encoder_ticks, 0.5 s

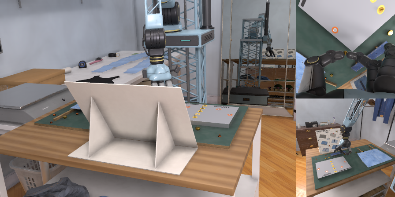R joints -13 47 6 102 -7 29 -17, 709 210 80, 4 3 -100, 76 65 5, 5, tips 0 -16 158, 30 115 165, 0 12 160, -30 115 165. Torso joints 580. Base. Camera 1952 777 520, -86 -43 -29, -43 90 -7
1904,2586,2120,3207,1963,2376,1851,5,0,-16,158,30,115,165,0,12,160,-30,115,165,580,0,0,2048

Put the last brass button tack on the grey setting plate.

1765,2607,2105,3178,1977,2367,1964,1,0,-14,157,30,114,165,0,10,159,-30,115,165,580,0,0,2048
